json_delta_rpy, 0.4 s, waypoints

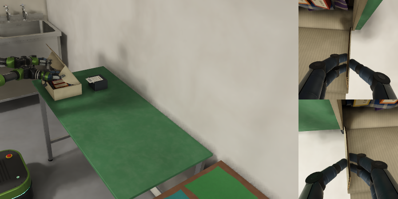R 565 -132 181, 98 3 -21, -4 100 -3, 0, tips 0 -9 144, 12 6 146, -12 5 146. L 568 133 180, 98 -4 -22, 5 100 3, 0, tips 0 8 144, 12 -7 146, -12 -6 146. Base. Camera -20 -1814 1071, 54 66 -52, 80 -59 9

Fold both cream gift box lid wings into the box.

{"right": {"position": {"x": -5.9, "y": 1.0, "z": -12.2}, "rotation": {"roll": -0.3, "pitch": -4.8, "yaw": -0.1}, "thumb": {"thumb_x": 0.0, "thumb_y": 17.1, "thumb_z": -8.2}, "index": {"index_x": 0.0, "index_y": -16.8, "index_z": -8.8}, "middle": {"middle_x": 0.0, "middle_y": -9.1, "middle_z": -4.2}}, "left": {"position": {"x": -5.7, "y": -0.2, "z": -11.3}, "rotation": {"roll": 0.1, "pitch": -4.9, "yaw": 0.1}, "thumb": {"thumb_x": 0.0, "thumb_y": -18.9, "thumb_z": -10.0}, "index": {"index_x": 0.0, "index_y": 17.1, "index_z": -8.1}, "middle": {"middle_x": 0.0, "middle_y": 13.1, "middle_z": -7.1}}, "base": {"forward": 0.0, "left": 0.2, "turn_left": 0.0}}
